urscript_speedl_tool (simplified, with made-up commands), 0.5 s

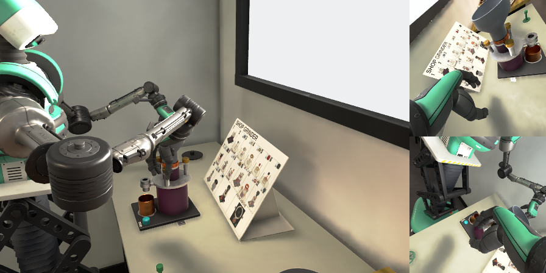R -131 401 797, -1 100 -1, -74 0 68, 30, tips 15 24 125, 24 69 125, 6 69 125, -10 40 66, -22 39 60. L -154 457 1213, 0 100 0, -79 0 62, 60, tips 15 -9 124, 24 -84 125, 7 -84 125, -10 -40 66, -21 -39 60. Base. Camera 651, -1 35 94, 100 2 0

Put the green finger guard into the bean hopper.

right: speedl(in_tool([0.082, -0.075, 0.102, 0.01, -0.01, -0.71]), a=5)
right: rq_move(175)
right: set_thumb([0.000, 0.000, 0.000])
right: set_index([0.000, 0.000, 0.000])
right: set_middle([0.000, 0.000, 0.000])
right: set_ring([0.000, 0.000, 0.000])
right: set_little([0.000, 0.000, 0.000])
left: speedl(in_tool([0.000, 0.000, 0.000, 0.00, 0.00, 0.00]), a=5)
left: rq_move(96)
left: set_thumb([0.000, 0.000, 0.000])
left: set_index([0.000, 0.000, 0.000])
left: set_middle([0.000, 0.000, 0.000])
left: set_ring([0.000, 0.000, 0.000])
left: set_little([0.000, 0.000, 0.000])
set_base([0.000, 0.000, 0.000])
